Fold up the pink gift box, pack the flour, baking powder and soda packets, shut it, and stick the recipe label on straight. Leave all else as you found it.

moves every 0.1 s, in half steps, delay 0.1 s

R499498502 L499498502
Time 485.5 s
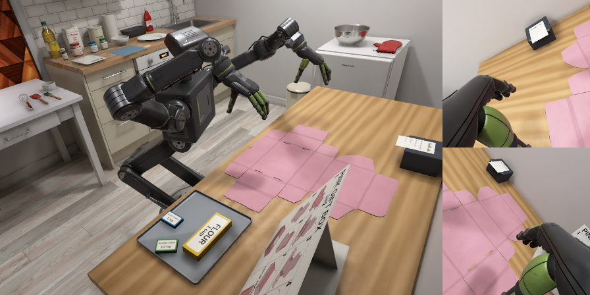C534 R514607460500600501595501468096t515488623i521606624m504606625r487607622l472604602e422586449 L584614532500600500405500531096t515512623i521394624m504394625r487393622l472396602e546599608

R499494502 L499496502
R498486504e500490500 L498488504e500490500
R498476504e500478500 L498476504e501478503
R498466504e498466499 L498464504e502466501
R499456502e500460500 L499456502e500458500
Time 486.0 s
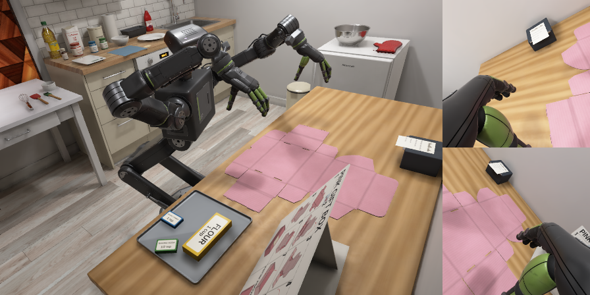C534 R514603460500600501595501468096t515488623i521606624m504606625r487607622l472604602e423583449 L584610532500600500405500531096t515512623i521394624m504394625r487393622l472396602e546597608

R499448502e501456503 L499448502e497454497
R498446504e503456503 L499448502e497454497
R498452504e501458503 L498454504e498458499
R498460504e500462500 L498460504e500462500
R499460502e498462499 L498460504e500462500
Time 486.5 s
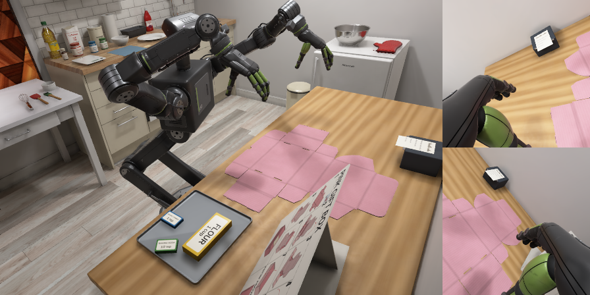C534 R514590460500600501595501468096t515488623i521606624m504606625r487607622l472604602e423572449 L584597532500600500405500531096t515512623i521394624m504394625r487393622l472396602e546585607

R499458502e500460500 L499458502e500460500
R498458504e500460500 L499458502e500460500
R498460504e499462497 L498460504e502462501
R498456504e500460500 L498456504e500458500
R498456504e500460500 L498456504e500458500
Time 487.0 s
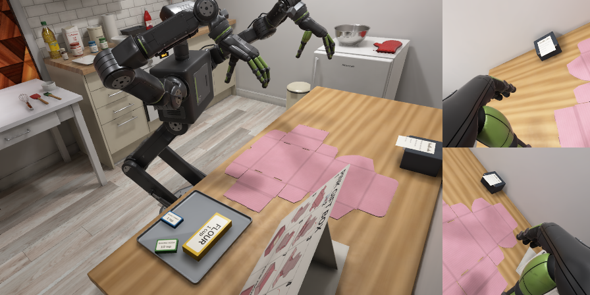C534 R514580460500600501595501468096t515488623i521606624m504606625r487607622l472604602e423561449 L584587532500600500405500531096t515512623i521394624m504394625r487393622l472396602e546574607

R498456504e500460500 L497458503e500460500
R498460504e499462497 L498460504e500460500
R498458504e500460500 L499456502e500458500
R499458502e500460500 L499456502e501460498
R499456502e500460500 L497456503e500460500
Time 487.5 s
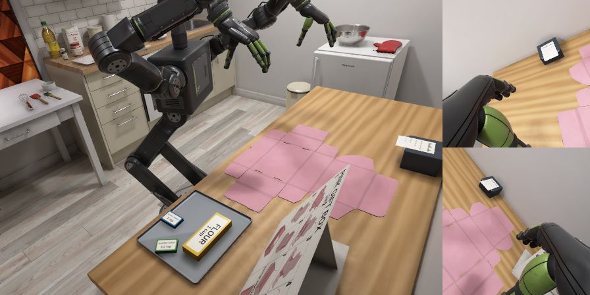C534 R514569460500600501595501468096t515488623i521606624m504606625r487607622l472604602e423550449 L584575532500600500405500531096t515512623i521394624m504394625r487393622l472396602e546563607

R498458504e500462500 L498460504e502462501
R497458503e500460500 L498458504e500460500
R497458503e498460499 L498460504e500460500
R498464504e499464497 L498464504e504464502
R498476504e500472496 L498476504e505472504
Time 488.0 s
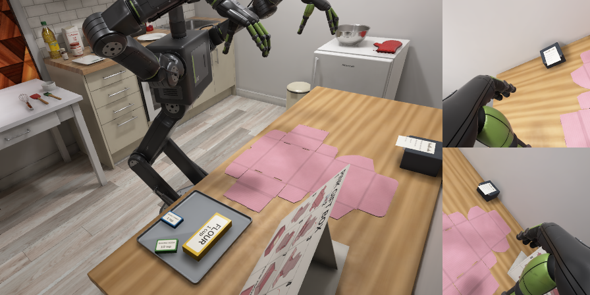C534 R514558460500600501595501468096t515488623i521606624m504606625r487607622l472604602e422539449 L584565532500600500405500531096t515512623i521394624m504394625r487393622l472396602e546552607

R498486504e500484496 L498486504
hold
hold
hold
L497496503
hold
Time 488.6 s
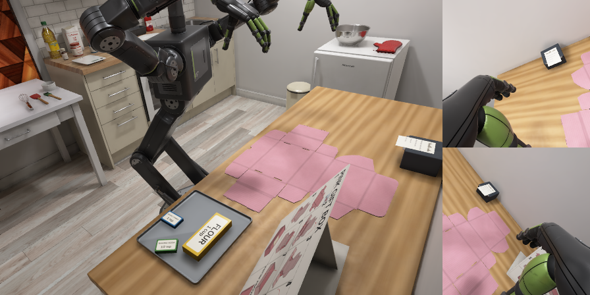C534 R514556460500600501595501468096t515488623i521606624m504606625r487607622l472604602e422535448 L584563532500600500405500531096t515512623i521394624m504394625r487393622l472396602e546548608

B498500495
B494500482
B489500466
R492496503 B484500451
B480500440
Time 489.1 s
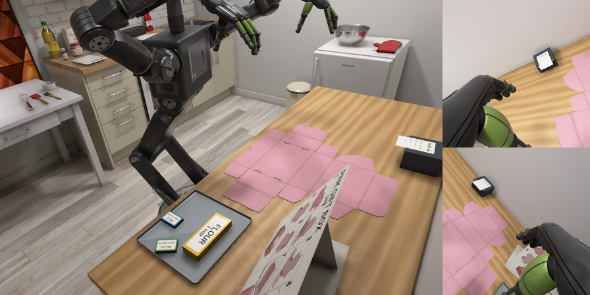C534 R504556457499600501592501462096t515488623i521606624m504606625r487607622l472604602e414535451 L579563524499600500407499538096t515512623i521394624m504394625r487393622l472396602e546548604

B477500434
B477500434
B479500438
B483500447
B487500460
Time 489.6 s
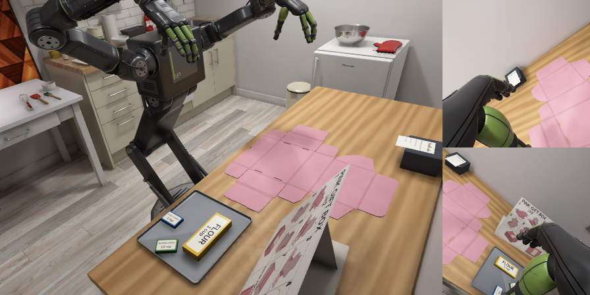C534 R465556451500600501581500441096t515488623i521606624m504606625r487607622l472604602e378535466 L553562499500600500419500559096t515512623i521394624m504394625r487393622l472396602e542548584

B492500476
hold
hold
hold
hold
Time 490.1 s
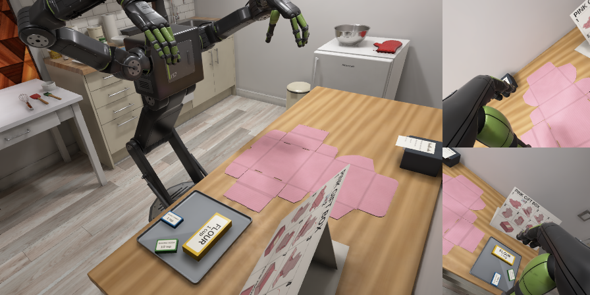C534 R456556451500600501577501436096t515488623i521606624m504606625r487607622l472604602e366535473 L547563493500600500423500563096t515512623i521394624m504394625r487393622l472396602e540548577

hold
hold
hold
hold
hold
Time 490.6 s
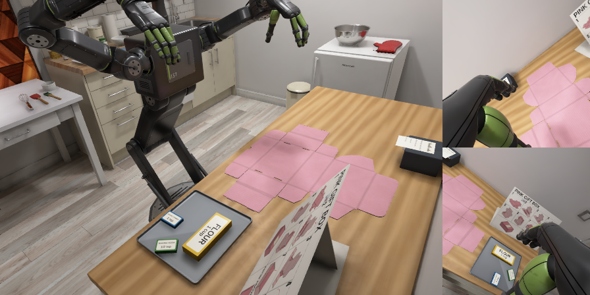C534 R456556451500600501577501436096t515488623i521606624m504606625r487607622l472604602e366535473 L547562493500600500423500563096t515512623i521394624m504394625r487393622l472396602e540548578

hold
R500498504501502498500 L498498504
R502498505505504493500
R505500504509504489500
R509502504514508484500
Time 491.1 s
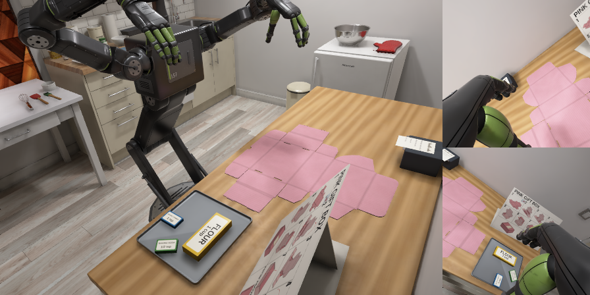C534 R457556451503600504576500435096t515488623i521606624m504606625r487607622l472604602e366535473 L547563493500600500423500563096t515512623i521394624m504394625r487393622l472396602e540548578

R514504504520510480500
R517504505524512476500
R520502504528516471500
R522498505535518465500
R524496506542518464500e482540486
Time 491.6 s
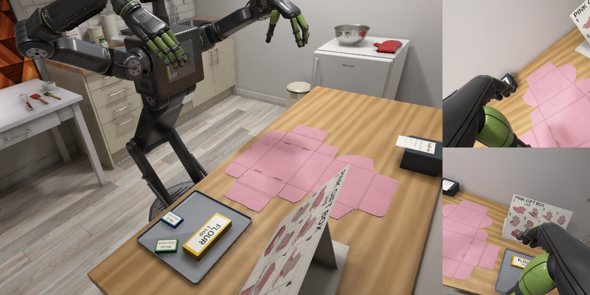C534 R462557452527594523567499426096t515488623i521606624m504606625r487607622l472604602e363542470 L547563493500600500423500563096t515512623i521394624m504394625r487393622l472396602e540548577

R525494507548520460500e484542486
R525490507555522459500
R526484505562522457500
R525480502569522456500
R523476497575520454500
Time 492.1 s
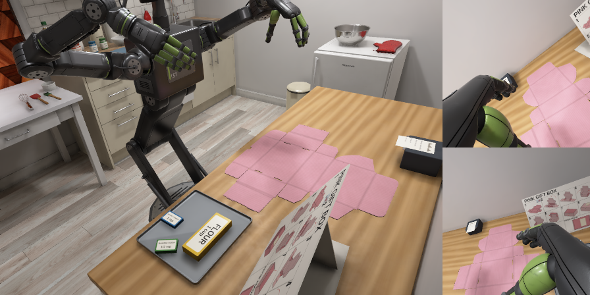C534 R471553454564555553554517418096t515488623i521606624m504606625r487607622l472604602e359555465 L547563493500600500423500563096t515512623i521394624m504394625r487393622l472396602e540548578

R520472494581518455500
R516470489590516454500
R511470485596512455500
R505470478603508456500
R501474472606502457500e514584489
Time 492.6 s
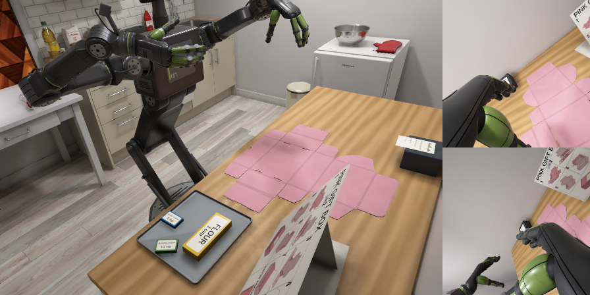C534 R476543450580474554558555441096t515488623i521606624m504606625r487607622l472604602e359576460 L547563493500600500423500563096t515512623i521394624m504394625r487393622l472396602e540548578

R499480467611496457500e522588490
R498488464613490458500e527590492
R497498462615484457500e532590497
R499508462618476456500e538588499
R503518464618470456500e545586502
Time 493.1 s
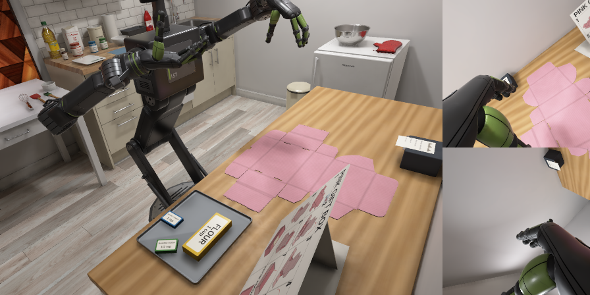C534 R475538437554416494584553512096t515488623i521606624m504606625r487607622l472604602e364599458 L547563493500600500423500563096t515512623i521394624m504394625r487393622l472396602e540548578

R508528466615466457500e552586505
R512536473613462456500e556582512
R519542482612456453500e559578515
R529550489610454454500e563572517
R535550500604454452500e566566518
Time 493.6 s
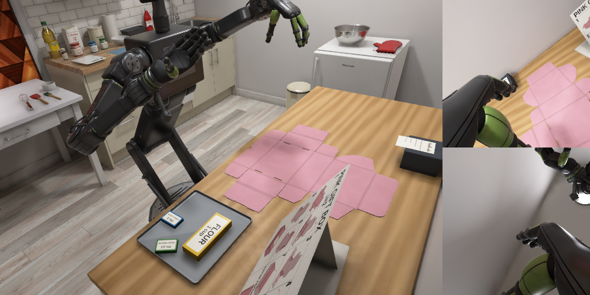C534 R478549426537445425575471559096t515488623i521606624m504606625r487607622l472604602e378620460 L547563493500600500423500563096t515512623i521394624m504394625r487393622l472396602e540548578

R542552510602452451500e568560523
R550554520603450454500e568552523
R561564531604450458500e568544523
R581582544608450469500e565534520
R599606559604454487500e554518511
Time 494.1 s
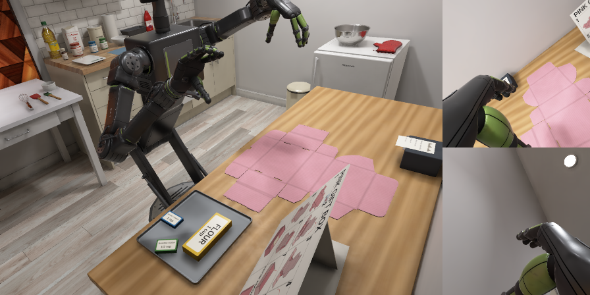C534 R494568431564506423527405515096t515488623i521606624m504606625r487607622l472604602e396636466 L547563493500600500423500563096t515512623i521394624m504394625r487393622l472396602e540548578

R596626564587462510500e533500499
R575636557565470531500e510488487
R551634549544478543500e496478479
R527630538529482548500e486474477
R507622529520486548500e482472477
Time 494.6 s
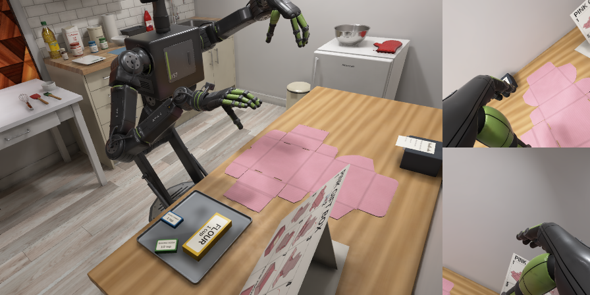C534 R515606447571560464548421462096t515488623i521606624m504606625r487607622l472604602e403636465 L547563493500600500423500563096t515512623i521394624m504394625r487393622l472396602e540548578

R494616524517488547500e481472479
R486602518514490543500e482474481
R478590515512490538500e485478485
R475578513510492533500e486480487
R475562511508494527500e490482489
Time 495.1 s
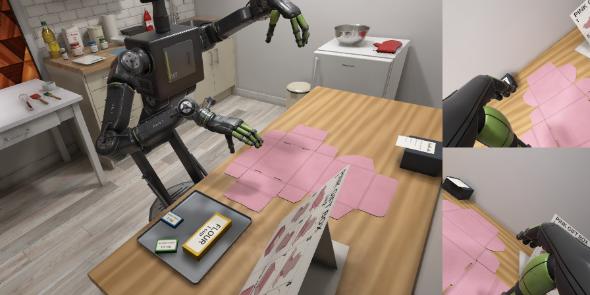C534 R511636452544588481578452460096t515488623i521606624m504606625r487607622l472604602e398630460 L547563493500600500423500563096t515512623i521394624m504394625r487393622l472396602e540548578

R477548507507496523500e493486490
R480536506505496518500e494490493
R487522505503498512500e497494497
R494510504e501496498
R498502504
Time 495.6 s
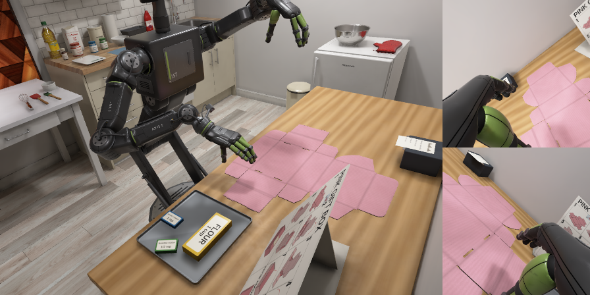C534 R505647454529595487586468460096t515488623i521606624m504606625r487607622l472604602e396627458 L547562493500600500423500563096t515512623i521394624m504394625r487393622l472396602e540548578

hold
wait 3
R498496504
R499494506
hold
hold
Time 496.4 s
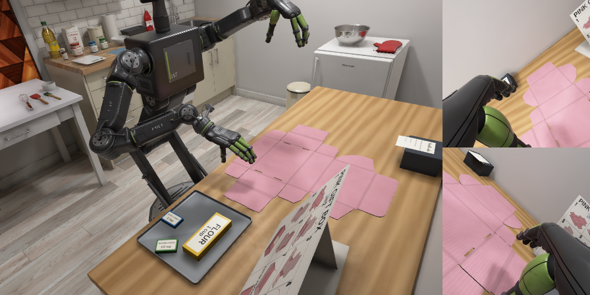C534 R505647454529595487586468460096t515488623i521606624m504606625r487607622l472604602e395626458 L547563493500600500423500563096t515512623i521394624m504394625r487393622l472396602e540548578

R499498502
hold
L499498502
L496500498497500503500
L490504493492498509500
L486506487488498517500
L480506480484498521500e504508500
L475508474482496527500e504510500
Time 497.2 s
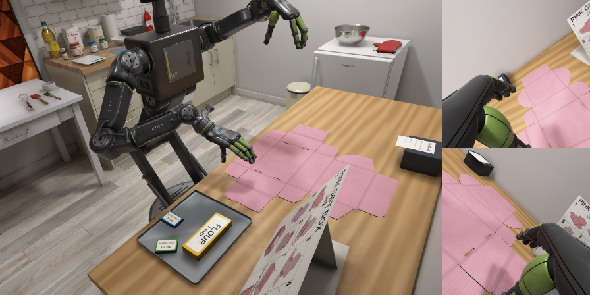C534 R505647454529595487586468460096t515488623i521606624m504606625r487607622l472604602e396626458 L545564491493600495422498563096t515512623i521394624m504394625r487393622l472396602e540549577

L468508468478494534500e505514498
L461506463474490543500e508522497
L458502462471488551500e511526496
L456496461470486559500e512528499
L454486460470484568500e512530499
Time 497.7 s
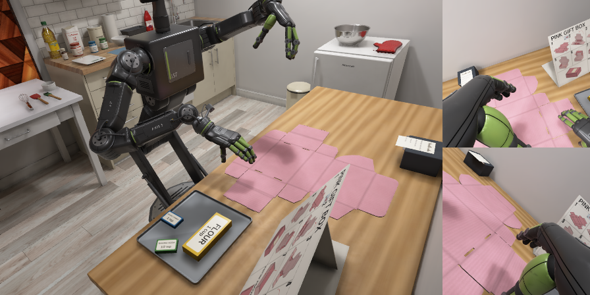C534 R505647454529595487586468460096t515488623i521606624m504606625r487607622l472604602e395626458 L535565480460588473421482559096t515512623i521394624m504394625r487393622l472396602e542553577

L457476459471480577500e512532499
L460466461472478584500e512536499
L470456465474476594500e513540501
L482446470479474602500e512540503
L499438473482474610500e511542500
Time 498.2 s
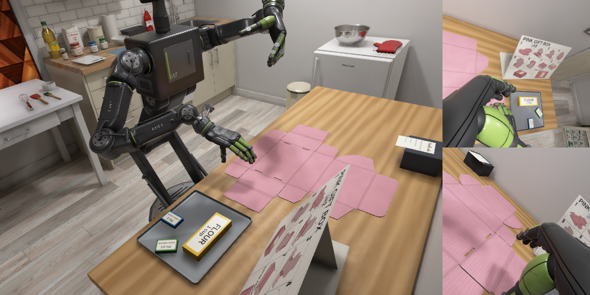C534 R505647454529595487586468460096t515488623i521606624m504606625r487607622l472604602e396626458 L522556467422531445439443554096t515512623i521394624m504394625r487393622l472396602e545562577

L512430477485476618500e508542501
L527424483487478623500e507538499
L545424491489482629500e506538501
L565432496492484636500e505538498
L587450501495488640500e504538500
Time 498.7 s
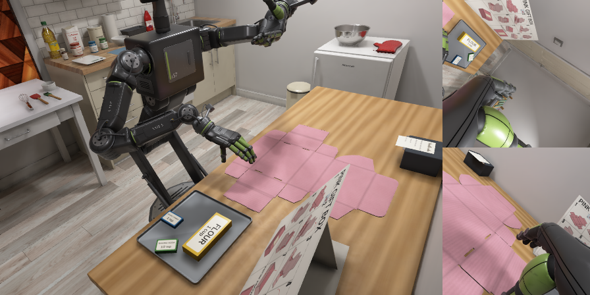C534 R505647454529595487586468460096t515488623i521606624m504606625r487607622l472604602e395626458 L528534460454445431512418557096t515512623i521394624m504394625r487393622l472396602e547572577

L602470506496492644500e504540502
Re502502501 L617496508494496648500e504540502
L620520511492498647500e501540503
L608528523487492623500
L578512541483476578500e501542507
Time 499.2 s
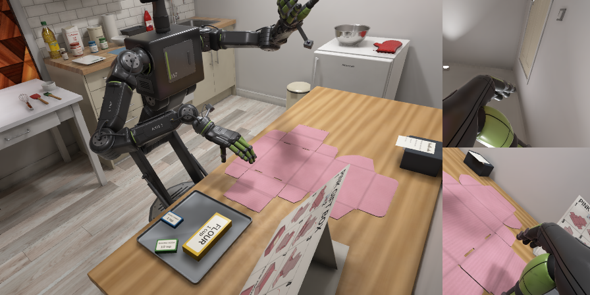C534 R505647454529595487586468460096t515488623i521606624m504606625r487607622l472604602e395626458 L561530460548445432579493561096t515512623i521394624m504394625r487393622l472396602e549581578

L555508555490464542500e501542507
L544522559502462529500e501540512
L537542555516468529500e500542511
L540572544518480554500e499534508
L542610529513492589500e498528505
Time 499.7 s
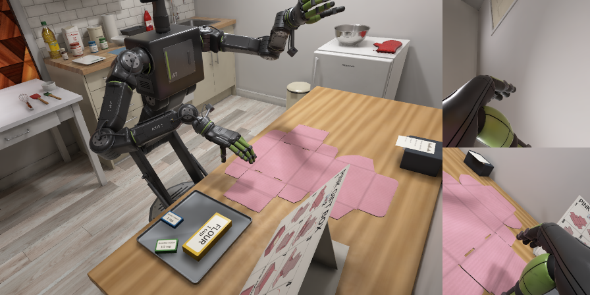C534 R505647454529595487586468460096t515488623i521606624m504606625r487607622l472604602e395626458 L579538474585476453552529580096t515512623i521394624m504394625r487393622l472396602e549592582

L531628524509496609500e497524503
L518648528511492610500e498528510
L521672537511482603500e500532520
L522684549513472595500e501536529
L514678558514468587500e498536530
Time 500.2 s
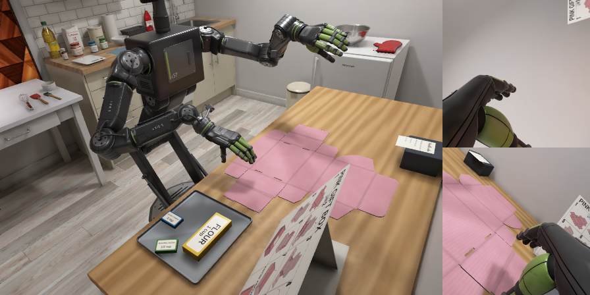C534 R505648454529595487586468460096t515488623i521606624m504606625r487607622l472604602e396627458 L586579482572559463506548588096t515512623i521394624m504394625r487393622l472396602e549600585

L502660564516466579500e498532530
L493640565517464571500e498526525
L487624564516464564500e497524523
L484604561515464555500e495522522
L485590559516466544500e496520520
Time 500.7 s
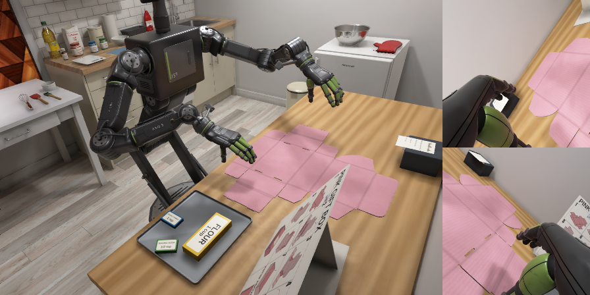C534 R505647454529595487586468460096t515488623i521606624m504606625r487607622l472604602e396626458 L584623499520598490450519585096t515512623i521394624m504394625r487393622l472396602e548609594

L496582555515468531500e496518520
L511574551513472519500e497514521
L516562544511476509500e497510521
L512548538508480506500e498510514
L506532527505486504500e499506508
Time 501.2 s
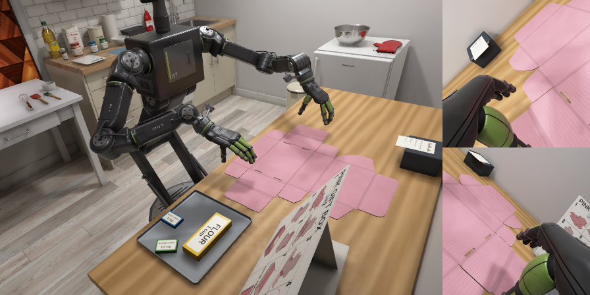C534 R505647454529595487586468460096t515488623i521606624m504606625r487607622l472604602e396627458 L584646514494600504426493567096t515512623i521394624m504394625r487393622l472396602e548614600

L502520516504494502500
L501504507503498499500
hold
L498496499500500500500
hold
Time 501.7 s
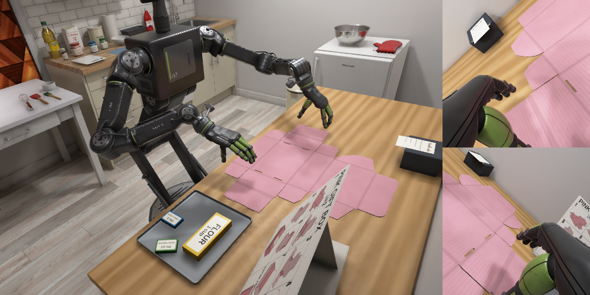C534 R505647454529595487586468460096t515488623i521606624m504606625r487607622l472604602e396627458 L585651518492599507422489562096t515512623i521394624m504394625r487393622l472396602e547615602

hold
hold
L499496502
L498494504
hold
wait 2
